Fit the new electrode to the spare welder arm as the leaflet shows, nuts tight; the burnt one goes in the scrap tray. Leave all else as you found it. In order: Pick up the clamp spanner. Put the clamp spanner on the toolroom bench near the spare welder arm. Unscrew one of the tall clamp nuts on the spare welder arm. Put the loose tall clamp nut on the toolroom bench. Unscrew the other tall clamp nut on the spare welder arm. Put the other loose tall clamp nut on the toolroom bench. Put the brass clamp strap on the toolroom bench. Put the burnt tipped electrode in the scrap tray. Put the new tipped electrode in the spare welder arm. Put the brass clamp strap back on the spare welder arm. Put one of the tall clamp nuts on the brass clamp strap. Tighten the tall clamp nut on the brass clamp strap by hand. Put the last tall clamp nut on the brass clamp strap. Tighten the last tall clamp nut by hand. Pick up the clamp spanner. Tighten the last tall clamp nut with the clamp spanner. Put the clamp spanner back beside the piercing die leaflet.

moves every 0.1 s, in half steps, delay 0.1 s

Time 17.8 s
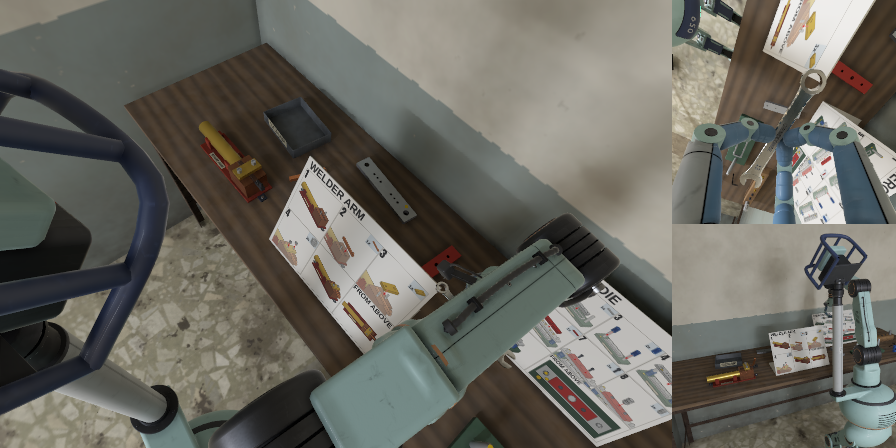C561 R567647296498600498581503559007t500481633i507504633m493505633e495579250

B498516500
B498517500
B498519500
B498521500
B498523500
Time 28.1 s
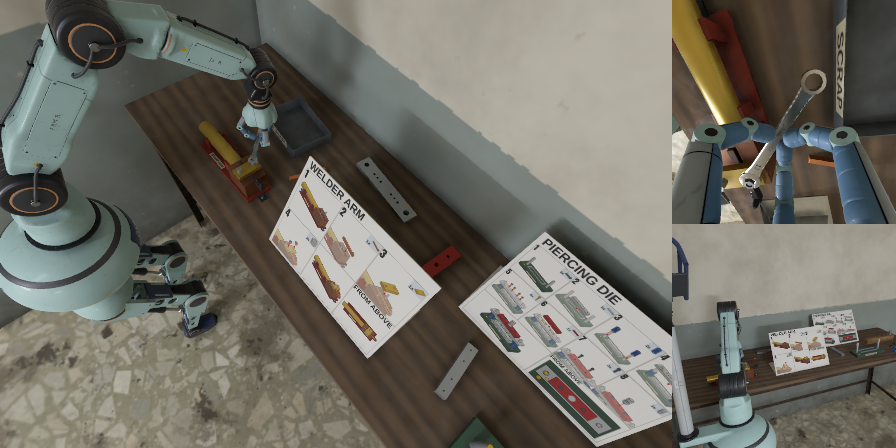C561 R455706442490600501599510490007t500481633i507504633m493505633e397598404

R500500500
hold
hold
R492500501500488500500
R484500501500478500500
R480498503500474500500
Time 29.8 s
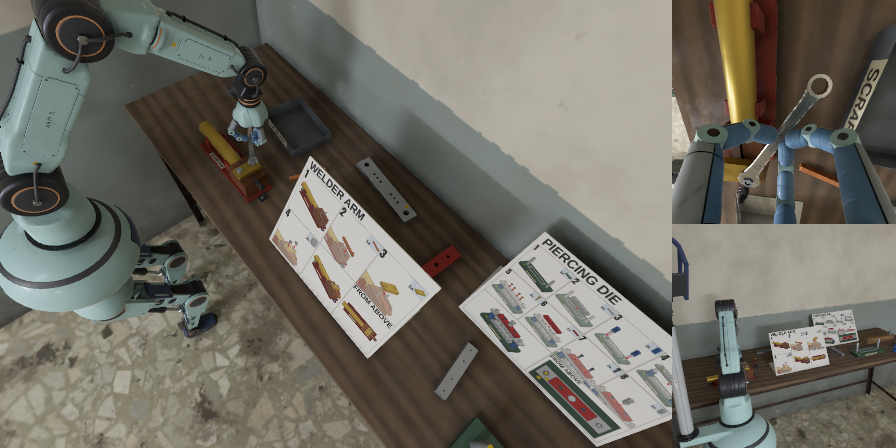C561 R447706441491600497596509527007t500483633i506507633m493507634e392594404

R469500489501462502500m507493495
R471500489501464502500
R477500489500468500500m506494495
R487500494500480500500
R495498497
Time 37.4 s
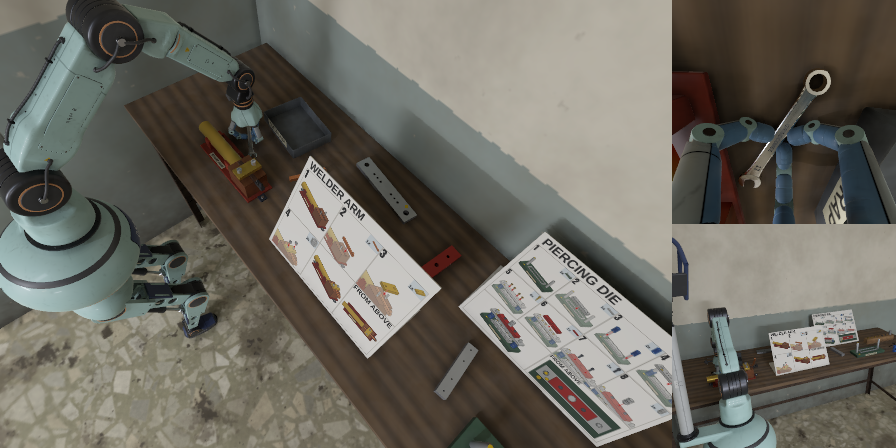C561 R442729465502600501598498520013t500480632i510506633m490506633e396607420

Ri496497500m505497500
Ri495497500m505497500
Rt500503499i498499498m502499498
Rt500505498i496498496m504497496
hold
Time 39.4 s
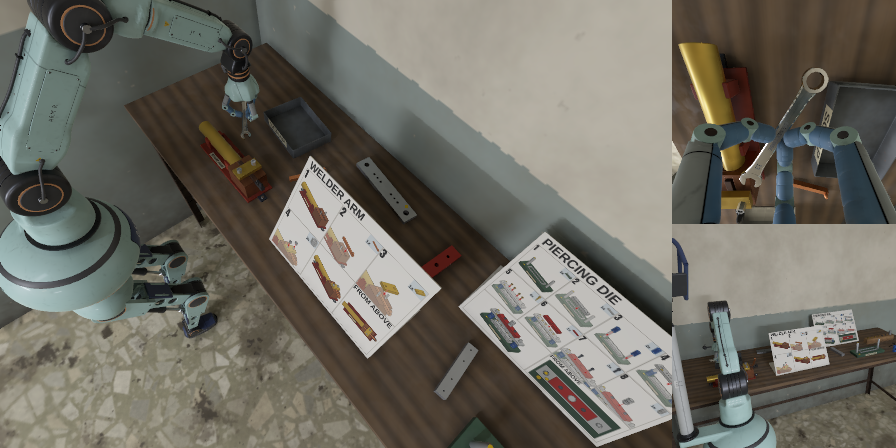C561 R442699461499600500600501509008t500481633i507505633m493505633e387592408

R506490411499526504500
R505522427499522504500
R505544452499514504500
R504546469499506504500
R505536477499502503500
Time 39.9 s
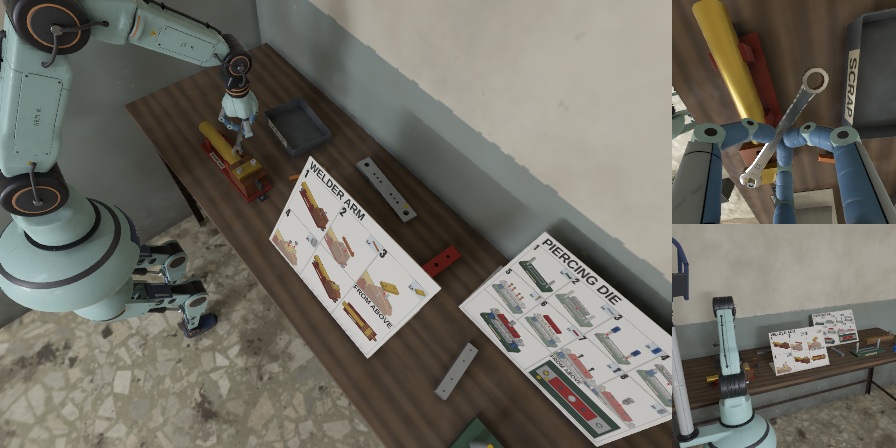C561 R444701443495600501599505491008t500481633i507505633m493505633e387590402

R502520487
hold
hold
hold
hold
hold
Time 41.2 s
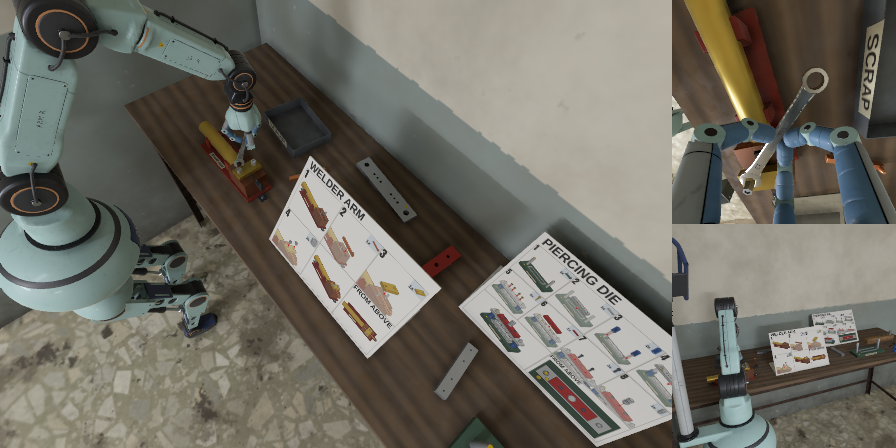C561 R445706438494600501599506491008t500481633i507505633m493505633e390591401

R503498495
R503500495
R501500496
R501500496
R500500494
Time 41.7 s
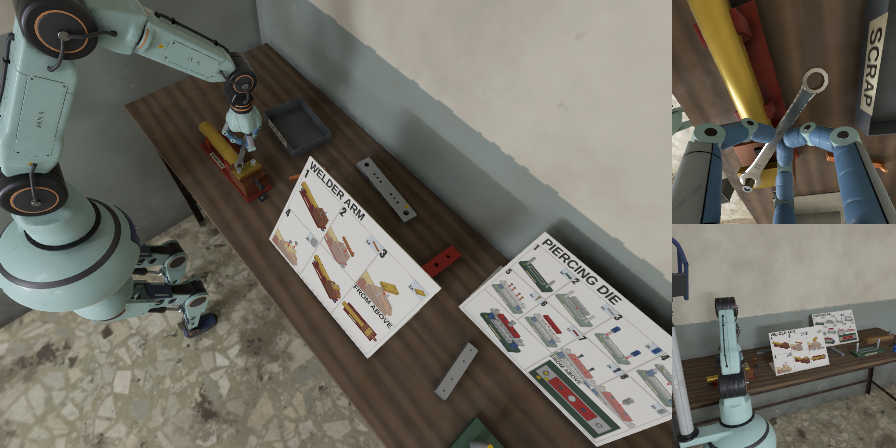C561 R446706437494600501599506491008t500481633i507505633m493505633e390591400

R500500494
R501500491
R501500491
R499500492
R500500494
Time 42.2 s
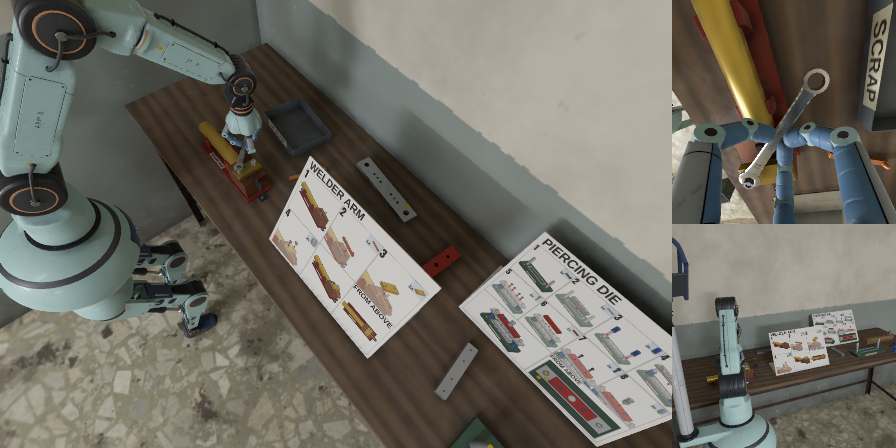C561 R446706434494600501599506491008t500481633i507505633m493505633e390590399

R501498496
hold
R499500498
hold
hold
R492498503500488500500
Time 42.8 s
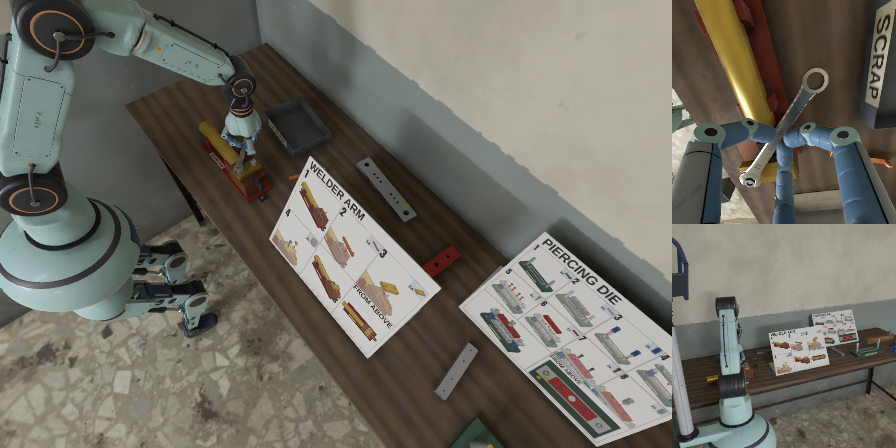C561 R446706434494600501599506491008t500481633i507505633m493505633e390590399

R484500503500478500500
R480500503500474500500
R477500501500474500500
R472500499500474500500
R473500496500476500500
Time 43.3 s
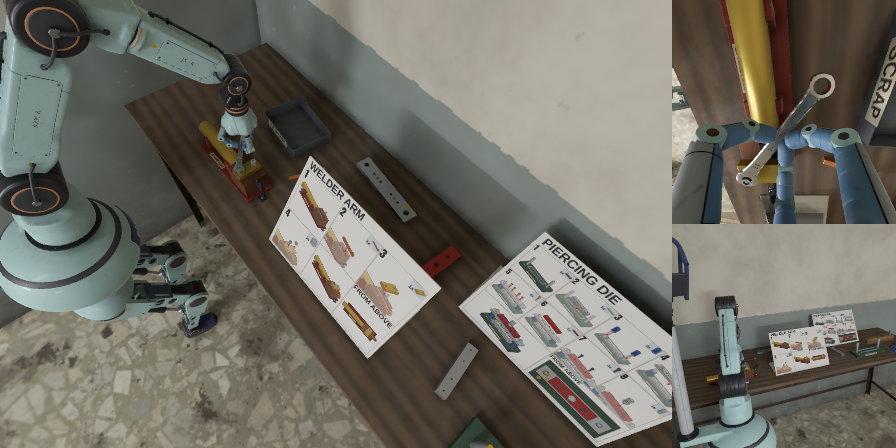C561 R442706434495600500599505511008t500483633i506507633m493506633e388589399

R480500498499484503500
hold
hold
R496500499500500500500
hold
R493500498500498500500
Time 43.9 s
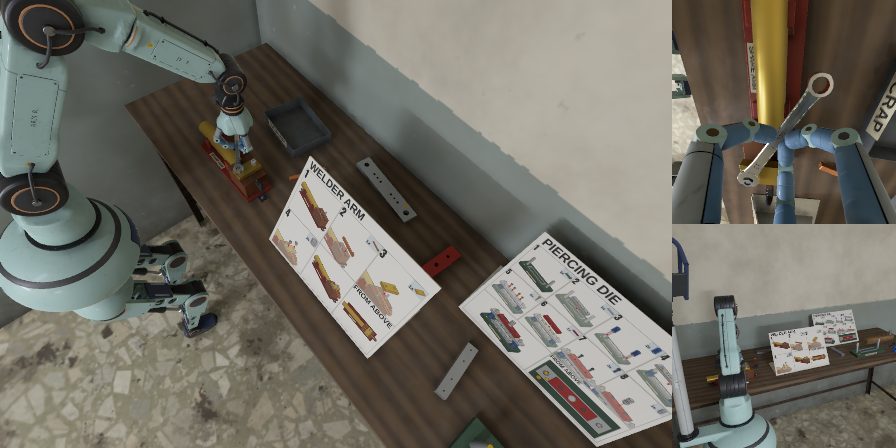C561 R440706434494600499598506521007t500483633i506507632m493506633e386588399

R484500497500486500500
R473500494500472500500i495494497m505494497
R467498490500464500500
R468498487499462503500
R473500488499464503500t500505498m505495496
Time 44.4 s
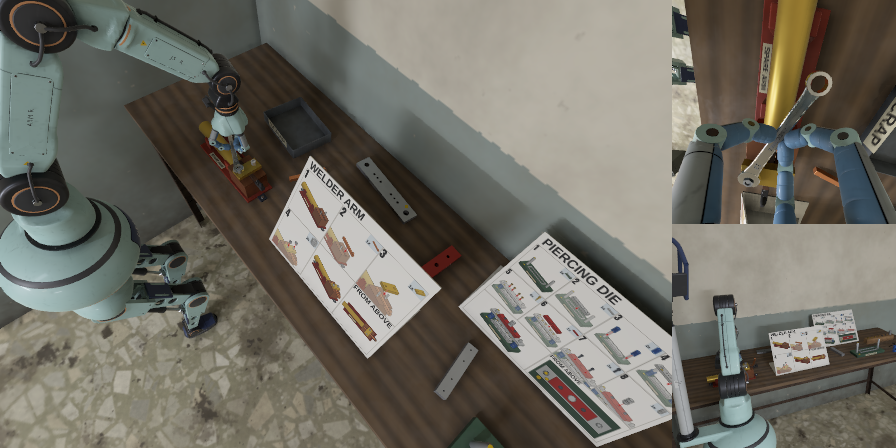C561 R436706433495600498593505537007t500482633i506506633m494506633e384586398

R479500488500468500500
R487500494500480500500
hold
R500500500t500505497
hold
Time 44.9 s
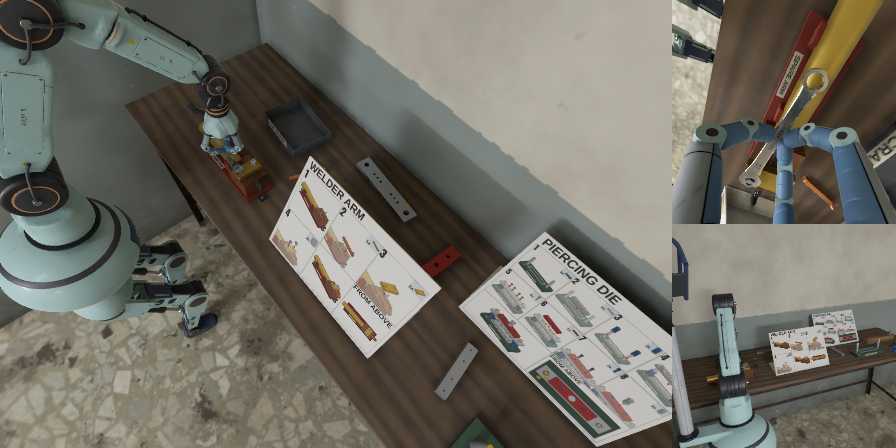C561 R431706431495600496582506557007t500481634i506505633m494505633e381584397

R498500501
R490500508
R482496515502500499500
R480480517501502497500
R481466519501504497500
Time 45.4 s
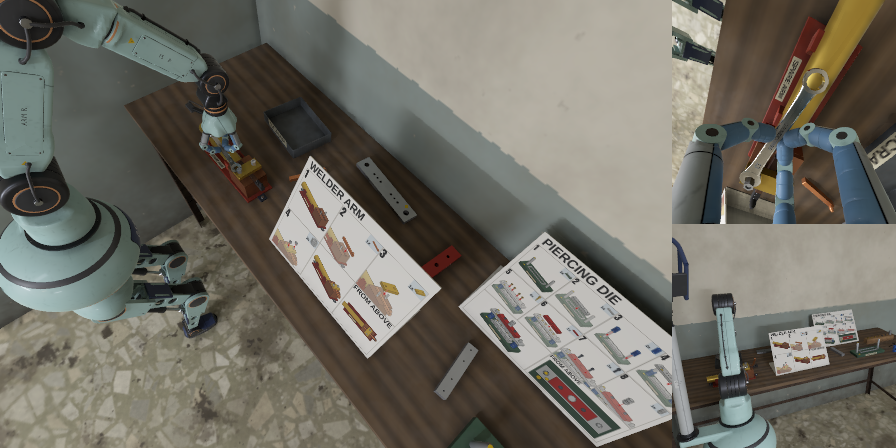C561 R429705432495600497582506557007t500481634i506505633m494505633e380584397

R473470545502514499500
R461482574500524500500
R454494591500530500500
R452498596501534497500
R452498596501534497500
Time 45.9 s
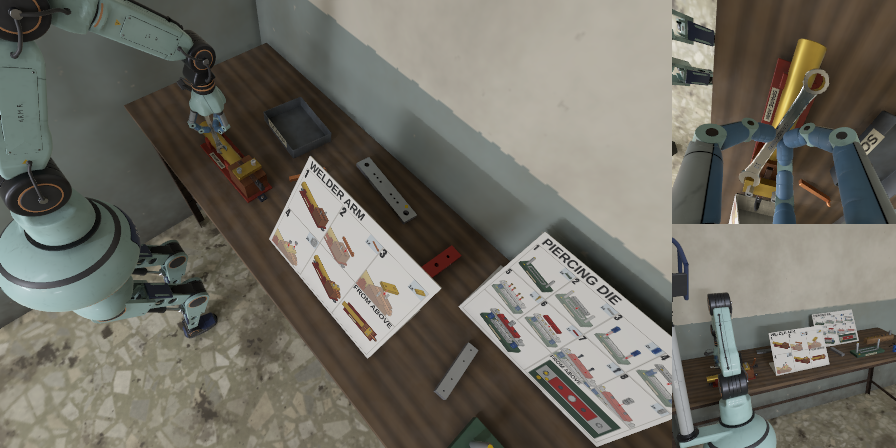C561 R419700450497600498591504541007t500481634i506505633m494505633e374583402

R452498596502534499500
R452500596502534499500
R451500599502534499500
R451500599501534497500
R452502596501534497500
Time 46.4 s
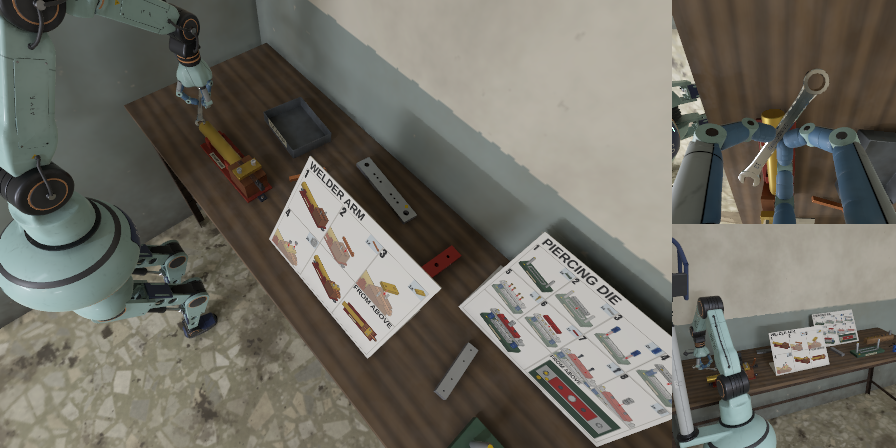C561 R406699476498600499600502510007t500481634i506505633m494505633e372589414

R454508596502534499500
R456520590502532499500
R466552568501528497500
R479582539501522497500
R491594518502514499500
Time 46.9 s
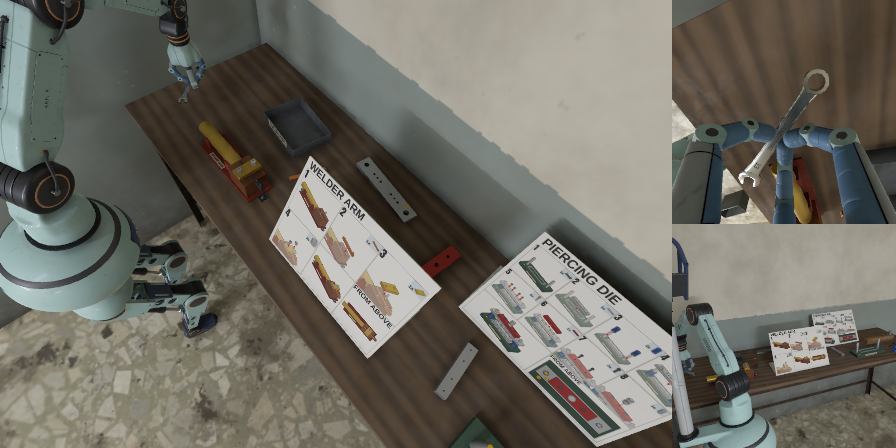C561 R395705497500600500598500483007t500481634i506505633m494505633e371597427

R499592503501508502500
R501574497
R501554497
R502534499502500499500
R500522500
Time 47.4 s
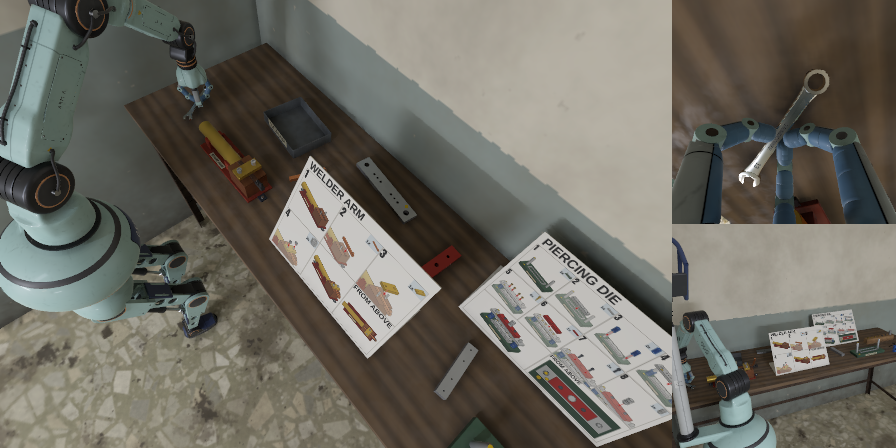C561 R394727499499600500597501475007t500481634i506505633m494505633e374608437

R500512500
hold
hold
R500500500
hold
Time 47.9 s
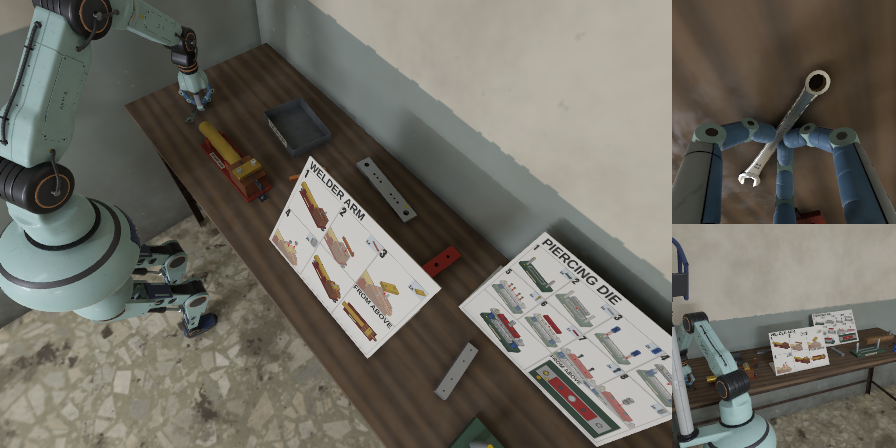C561 R394729500499600500597501475007t500482633i506505633m494505633e374609437

hold
hold
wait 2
R500500500
hold
hold
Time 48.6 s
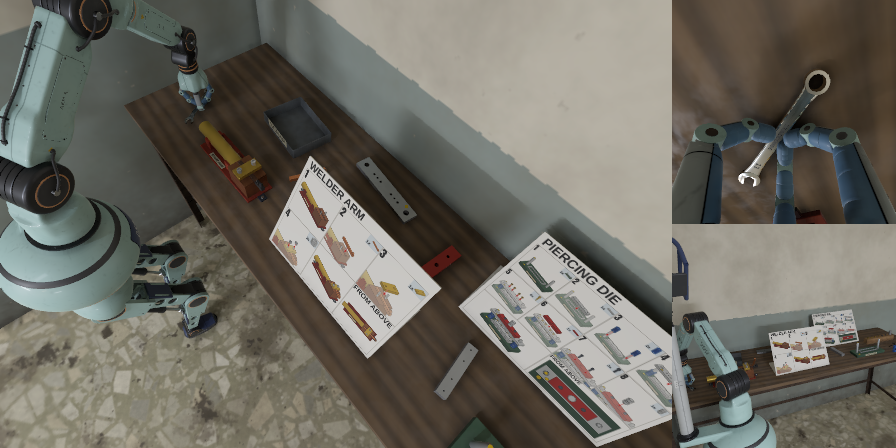C561 R394729500499600500597501475007t500482633i506505633m494505633e374609437

Rt500502498i501499497m499499497
Rt500498500i509503499m491503499
Rt500496500i514506499m486506499
Rt500495501i514506501m486506501
Rt500497500m491505501
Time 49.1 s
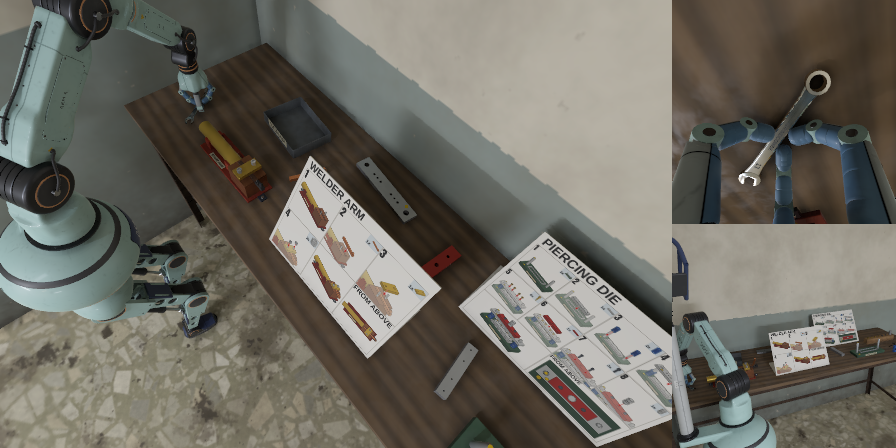C561 R394729500499600500597501475021t500479633i515509632m485508632e374609437

Ri503502501m497502501
hold
Ri499500500m501500500
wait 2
R500498500
R500484500
R500470500
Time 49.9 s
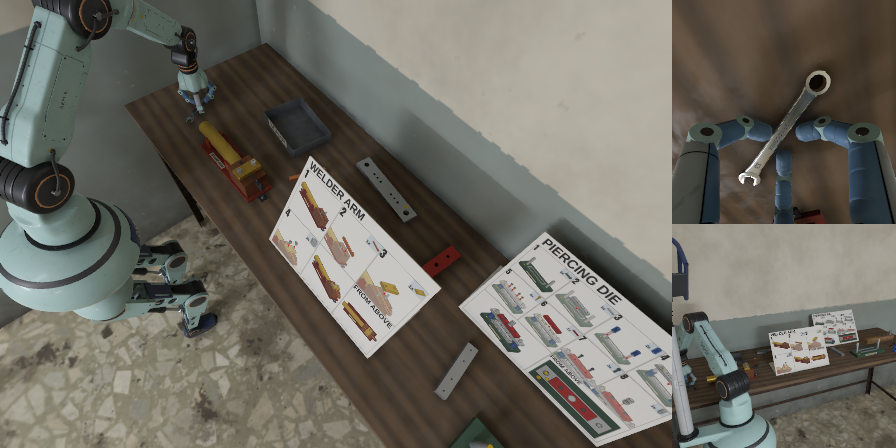C561 R394728500499600500597501475030t500477633i520511633m480512633e374609437

R499462498
R500464500
R500478500
hold
hold
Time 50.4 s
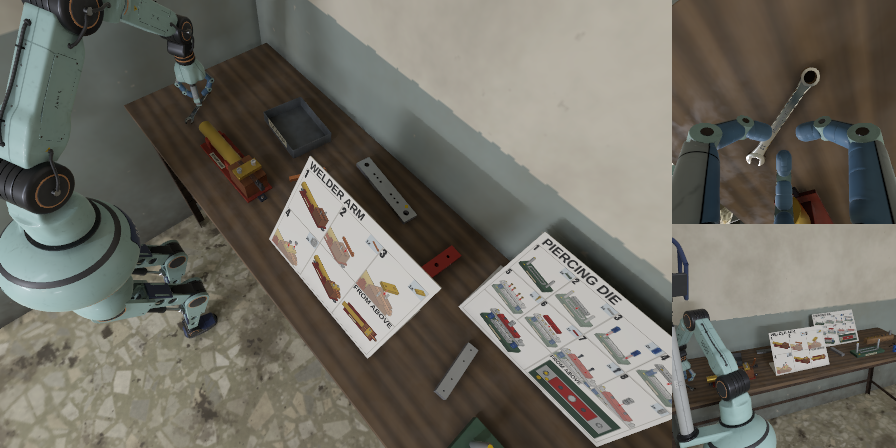C561 R394720499499600500597501475030t500477633i520511633m480512633e373604434

hold
Rt500498502i502501502m498501502
Rt500486510i513507510m488507510
Rt500467516i531518516m469518516
Rt500455513i544525512m456525512
Rt500458504i539523503m461522503
Rt500473498
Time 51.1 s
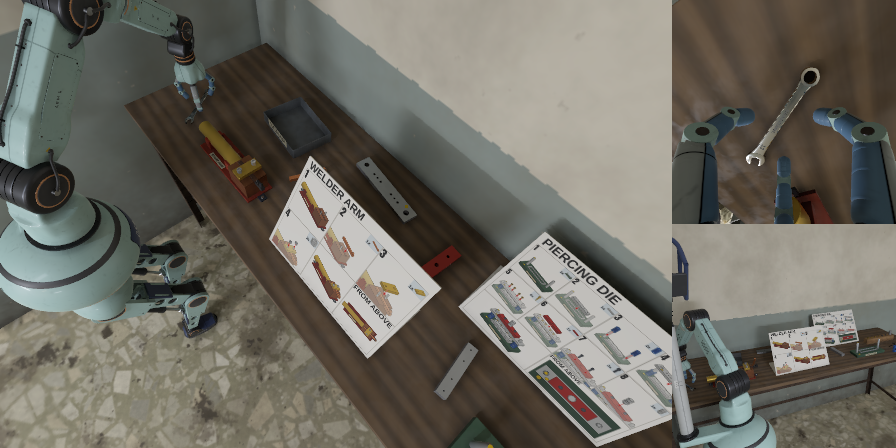C561 R394720499499600500597501475111t500438650i556532650m444532650e373604434

Rt500486497
Rm497502499
hold
Ri499500500
Rt500506503i495497502m505498502
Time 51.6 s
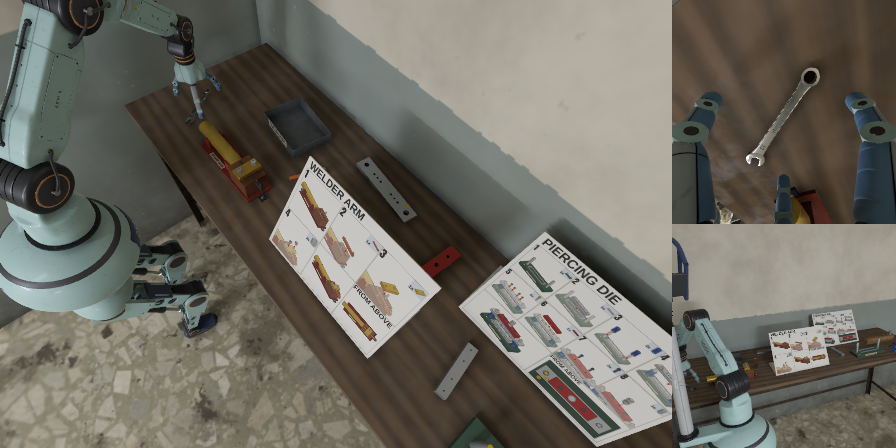C561 R394720499499600500597501475142t500418647i571541646m429541647e373604434

hold
Rt500506503i495497502m505497502
Rt500506502i495497502m505497502
Rt500506502i495497502m505497502
Rt500507502i495497502m505497502
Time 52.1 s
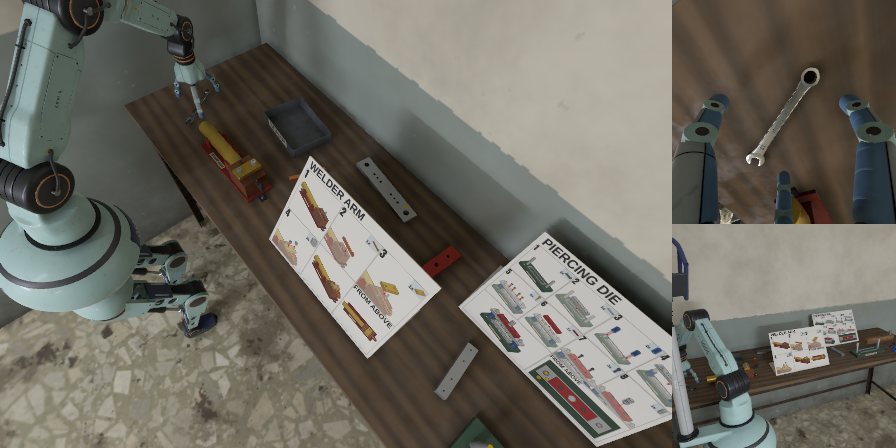C561 R394720499499600500597501475133t500426650i564537649m435538649e373604434

Rt500507502i495497502m505497502
Rt500507501i495497501m505497501
Rt500507501i495497501m505497501
Rt500507501i495497501m505497501
Rt500507501i495497501m505497501
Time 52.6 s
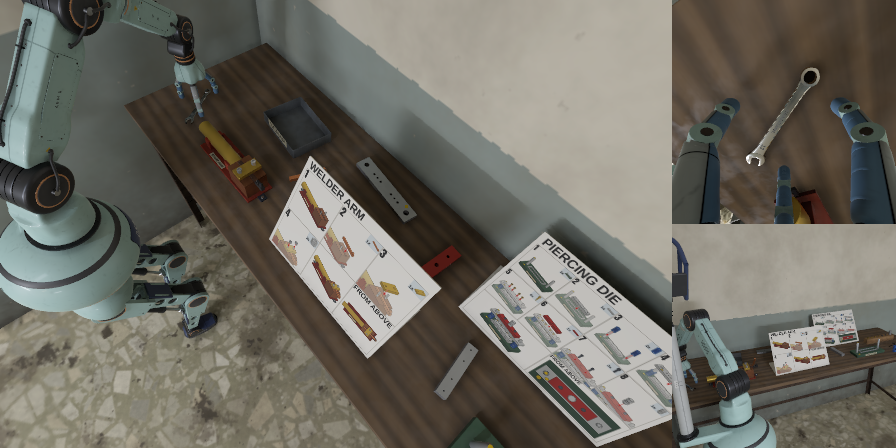C561 R394720499499600500597501475114t500437653i557533651m442533651e373604434

Rt500507501i495497501m505497501
R500482500500504500500t500493494i503502495m496502495
R500450500499512498500t500495493i504502495m495503495
R503422495499520498500t500498494i503502495m497502495
R508406485500524500500t500508498i496497498m504498498
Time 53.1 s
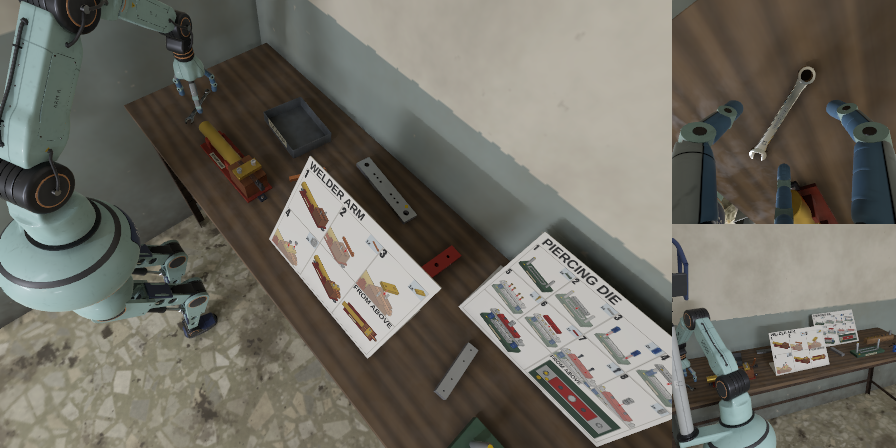C561 R394713499500600500595500469112t500438648i556532648m443533648e371600430

R520414466500528500500t500511499i492495499m508495499
R534432442500532500500t500510500i490494500m509494500
R542456425498530501500i489494500m510494500
R547478413498528501500t500502500i489494500m510494500
R550494410498526501500t500502500i490494500m510494500
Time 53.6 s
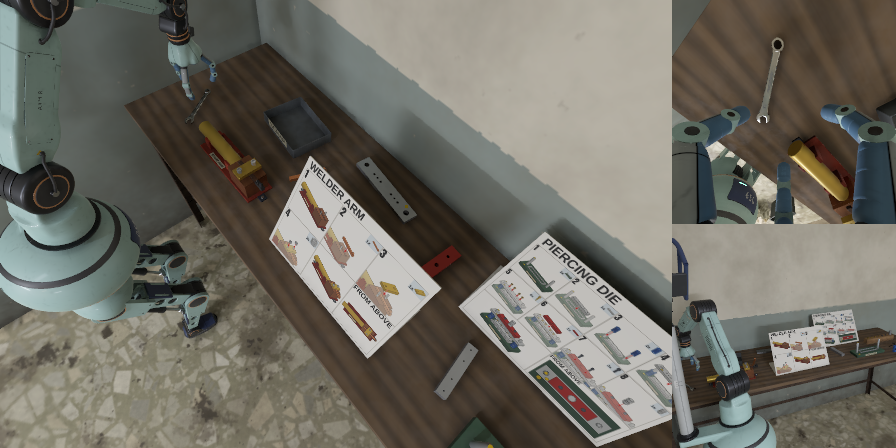C561 R402695485500600501584500445087t500450647i544525647m454526647e371588415

R552500409498524501500t500504500i490494500m510494500
R550500410500524500500t500511500i490494500m511494500
R548500410500524500500t500512500i490494500m511494500
R550500410497522499500t500512500i489494500m511494500
R552500409497522499500t500513500i489494500m511494500
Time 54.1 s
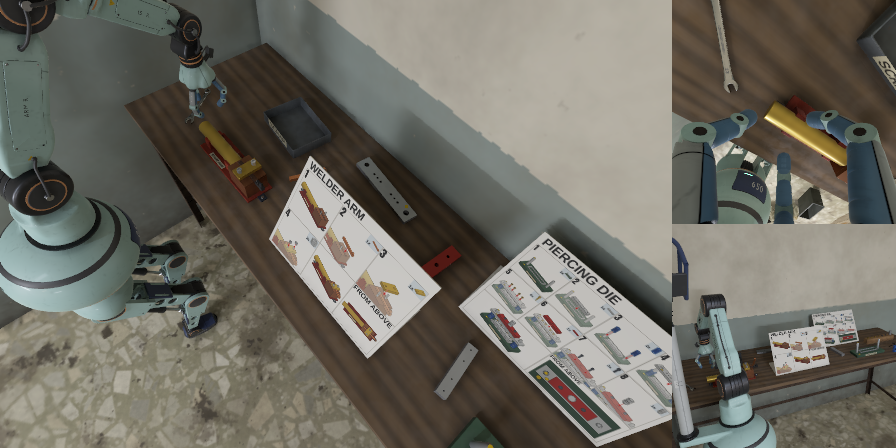C561 R416695460499600501569501427056t500461647i529517647m469518647e373583402

R550500410498524501500t500513500i490494500m511494500
R550500410498524501500t500513500i495497500m505497500
R551500411497524499500t500506500i496498500m505497500
R550500410499524498500t500502499i497499499m503498499
R550500410499524498500t500504498i492496497m508495497
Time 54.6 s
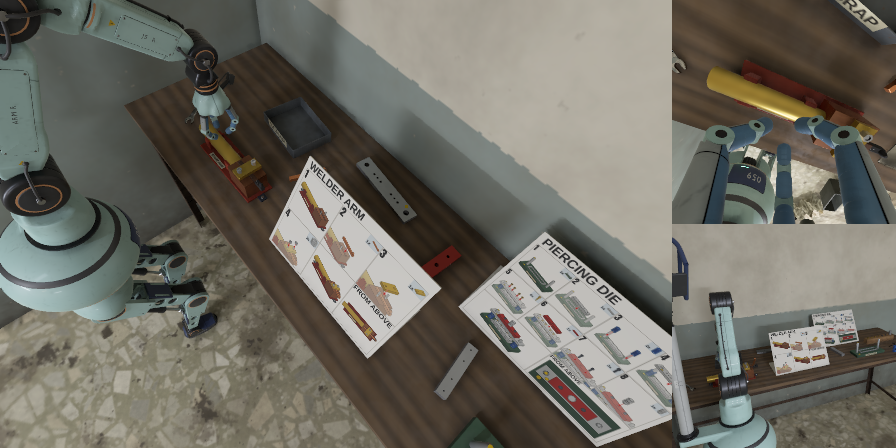C561 R430695436499600501551501414028t500478647i519511647m480511647e374580393

R551500411497524499500t500502500i499499500m501499500
R548500417498522501500i501500501
R541500427498518501500
R528500451497512499500
R514500478
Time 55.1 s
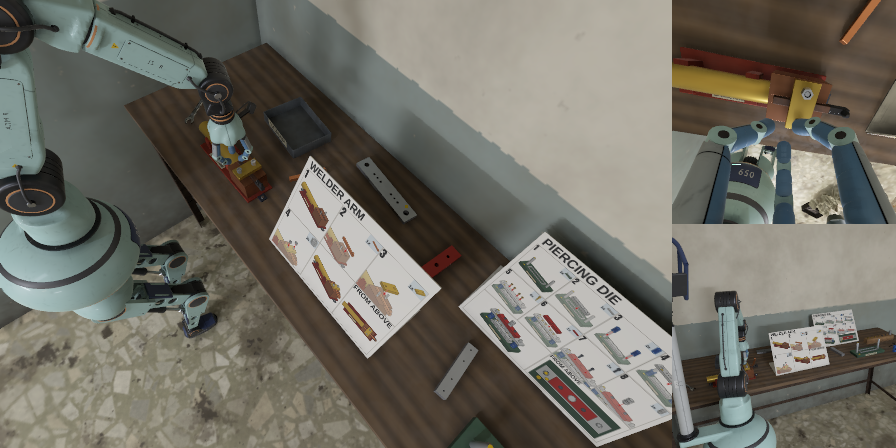C561 R442695414499600501533501406024t500480647i517510647m483510647e377580388

R503500495499502498500
hold
hold
hold
R501500502
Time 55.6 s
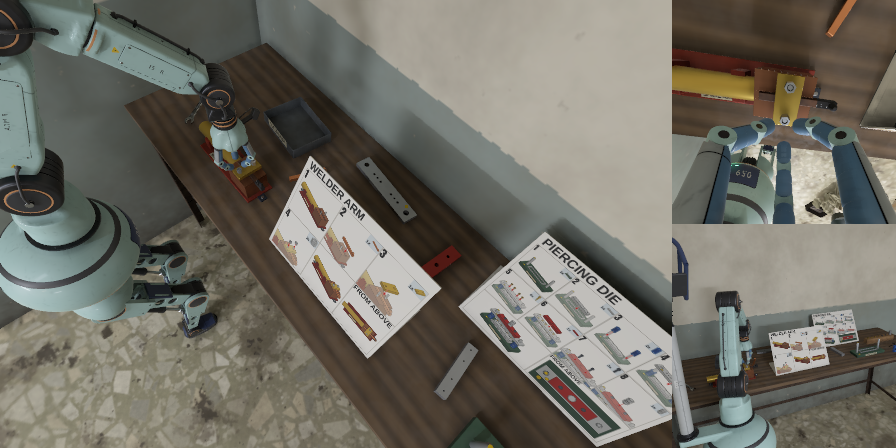C561 R443695412500600501532500405024t500480647i517510647m482510647e377580388

hold
hold
hold
R500518500500498500500
R500536500500496500500
R502540499500496500500
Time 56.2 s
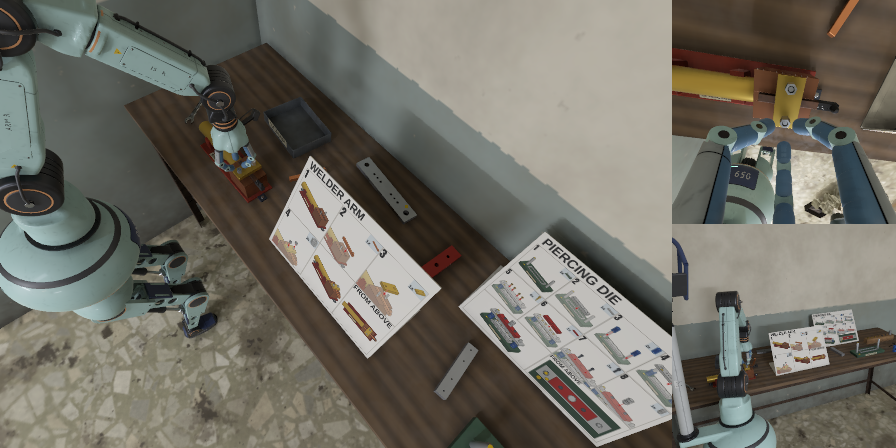C561 R443698412500600500533500405024t500480647i517510647m482510647e378581388

R502532499
R500518500
hold
hold
hold
Rt500505500i495497500m505497500
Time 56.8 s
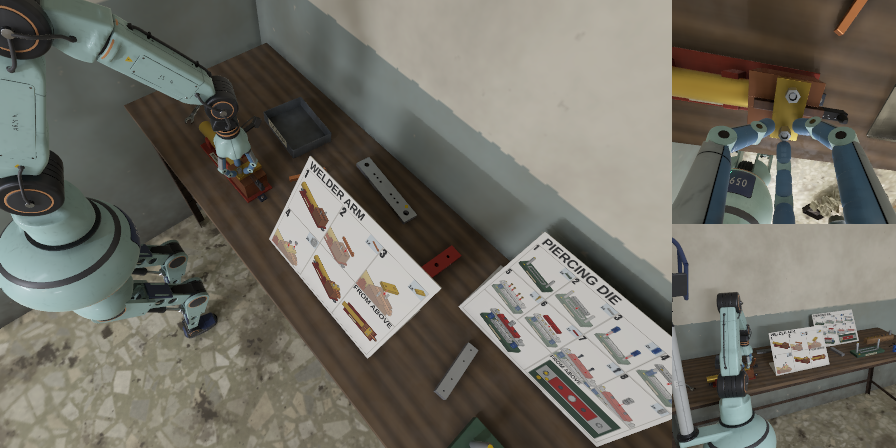C561 R443703412500600500534500406024t500480647i517510647m482510647e382583389

hold
Rt500505500i495497500m505497500
Rt500505500i495497500m505497500
Rt500505500i495497500m505497500
Rt500505500i495497500m501500500
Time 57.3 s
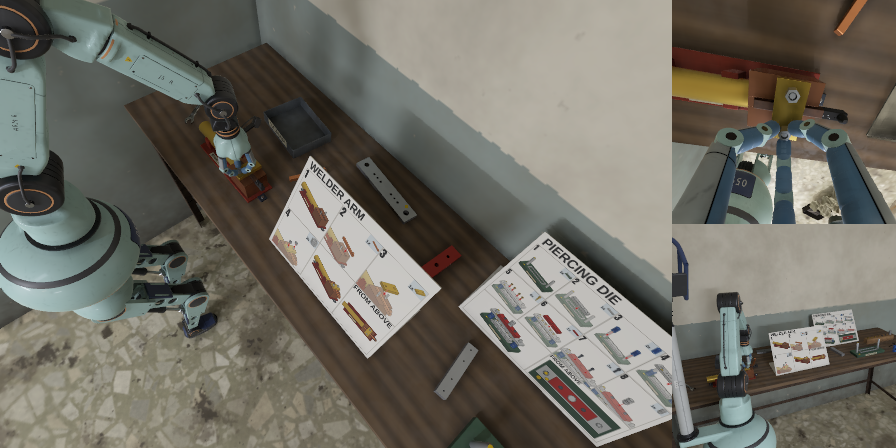C561 R443703412500600501534500406011t500487647i511506648m488507648e382583389

Ri499500499m501500499
Rt500504498i493496496m508496496
Rt500507496i489494493m513493493
hold
R500500500500474500500
R500500500500428500500
R500500500500398500500
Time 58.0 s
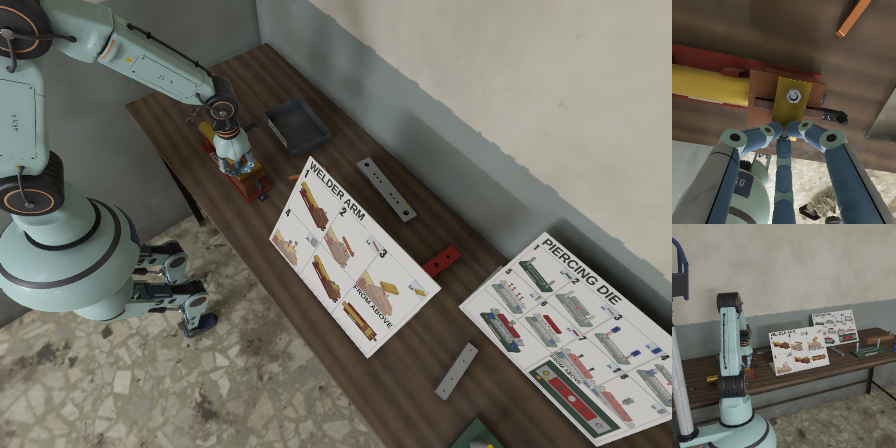C561 R443703412500600500548500412008t500489647i510506647m488506647e382583389

R500500500500388500500t500507496i489493494m513494493
R500500500501386502500t500509495i488493493m514493492
R500498500501386502500i487492492m515493492
R500498500500386500500
R501500502502388499500t500510495
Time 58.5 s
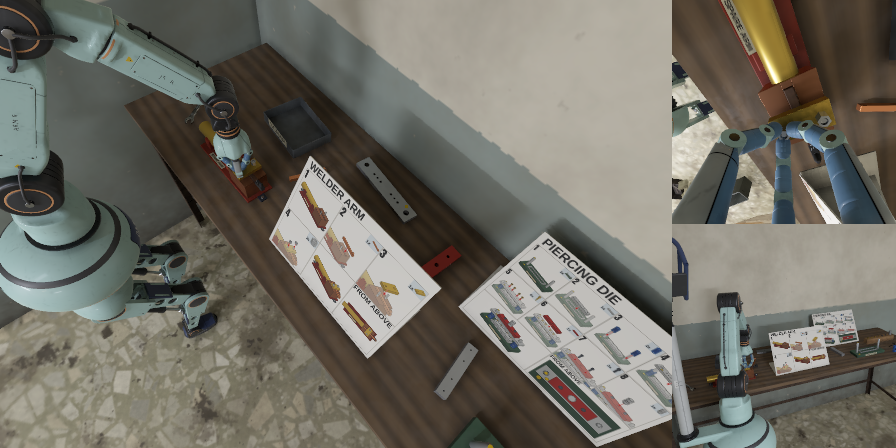C561 R443703412500600500600500498008t500489646i510506647m488506647e382583390

R503500501502388499500
R503498501500386500500
R501498502500386500500
R503500501500384500500
R503498501500386500500
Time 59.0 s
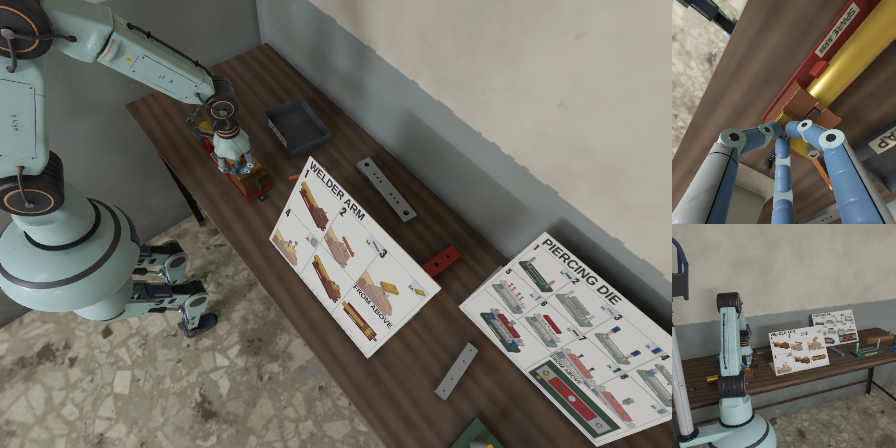C561 R443703412500600500559500581008t500488647i510505647m488505647e382583390

R501498502500384500500
R501500502500386500500
R501498502501388502500
R501498502501388502500
R501500502502386499500
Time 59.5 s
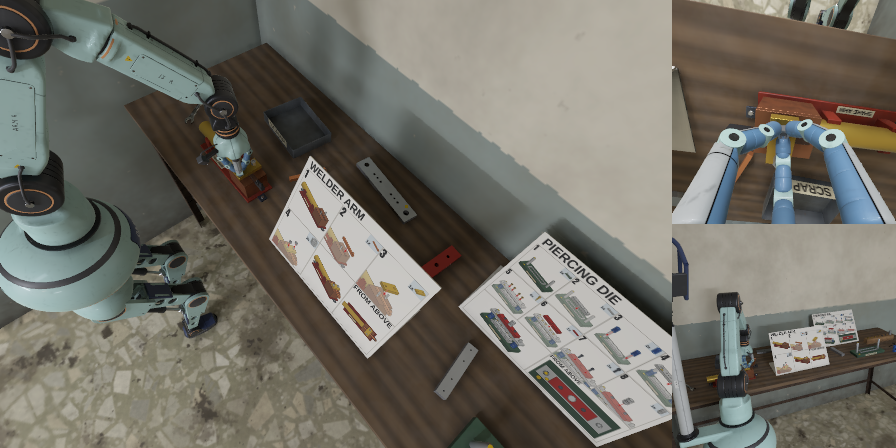C561 R443703412500600499449500586008t500488647i510505647m489505647e382583390

R501498502502386499500
R501498502500386500500
R501500504500410500500
R501500502500456500500
R501498502
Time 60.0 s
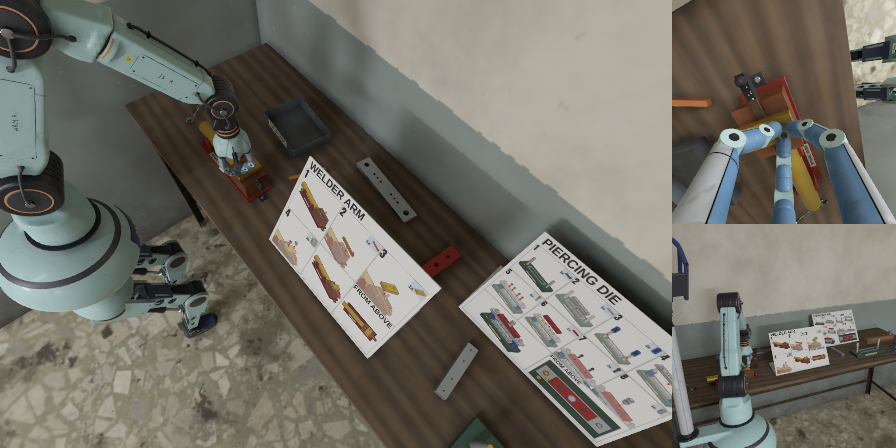C561 R443703412500600500401500510008t500488647i511505647m490506647e382583390

Ri485494492m513493493
hold
Rt500505498i492497497m506496497
Rt500499500i500499500m501500500
Rt500498500i502501500m498501500
Rt500496499i503502499m497502499
Rt500494500i504503499m494503499
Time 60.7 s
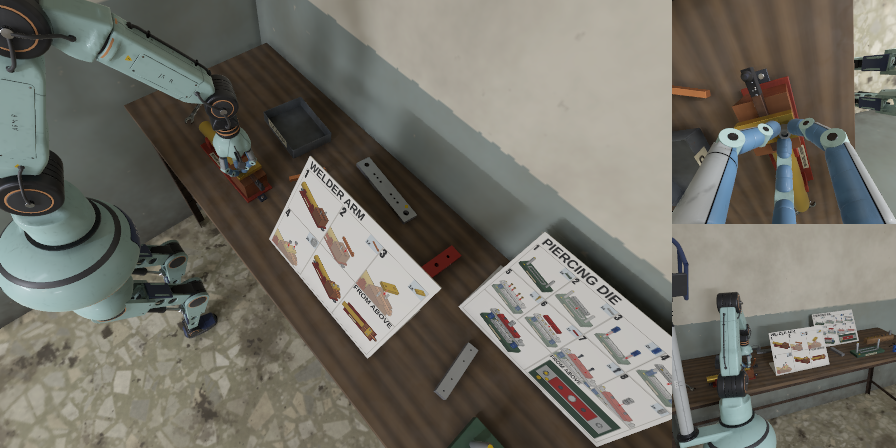C561 R443703412500600500400500509013t500486647i514506648m488507647e382583390

Rt500495500i504503499m496502500
Ri502502499
Ri500501500
R500500500500526500500
R500500500500572500500
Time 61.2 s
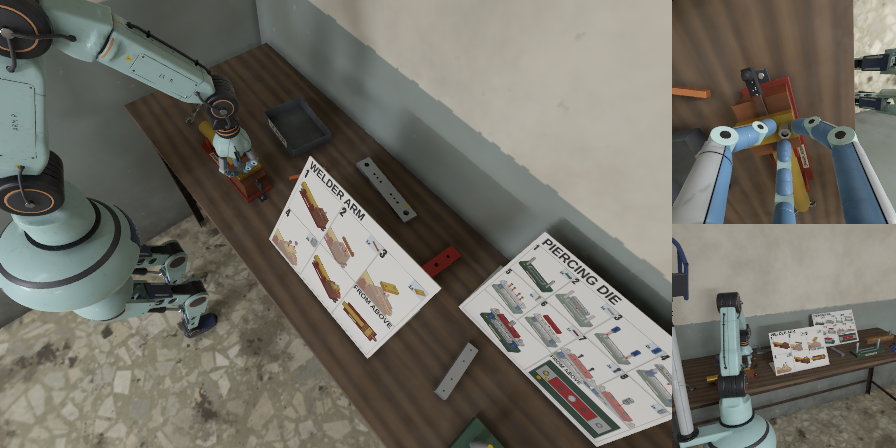C561 R443703412500600500401500516021t500481647i516509647m484509647e382583390

R500500500500606500500t500501500
R500500500500616500500
R500500500500616500500
R500500500500616500500
R500500500498616501500
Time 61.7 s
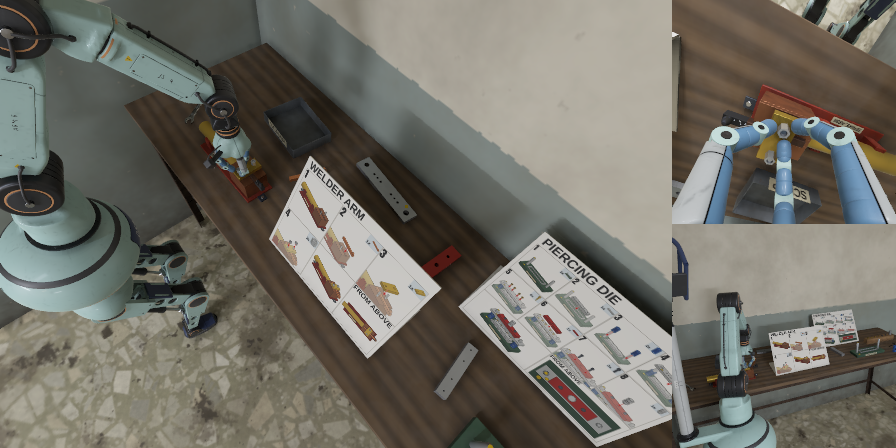C561 R443703412500600500454500589020t500482647i516509647m484509647e382583389

R500500500498618501500
R500502500500618500500
R500500500500616500500
R500500500498616501500
R500500500498618501500
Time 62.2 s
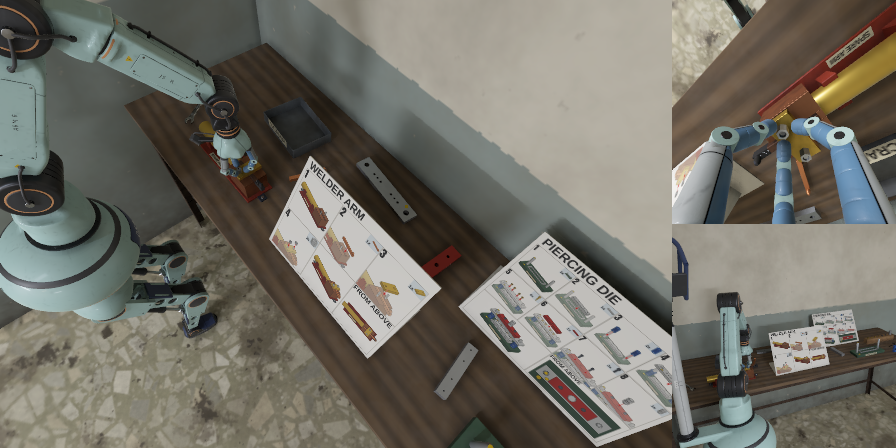C561 R443703412500600500566501575020t500482647i516509647m484509647e382583390

R500500500499616498500
R500500500499616498500
R500500500500616500500
R500500500500616500500
R500500500500616500500
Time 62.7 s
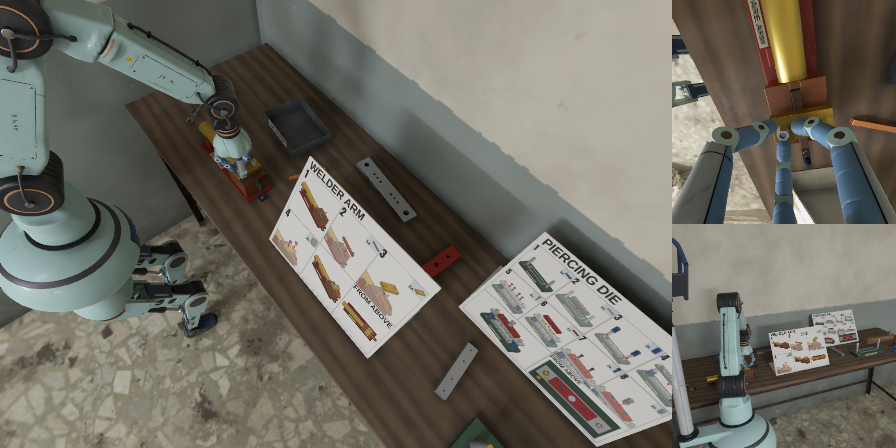C561 R443703412500600500597500476020t500482647i516509647m484509647e382583390

R500500500500616500500
R500500500500616500500
R500500500498616501500
R500500500498618501500
R500500500499618498500
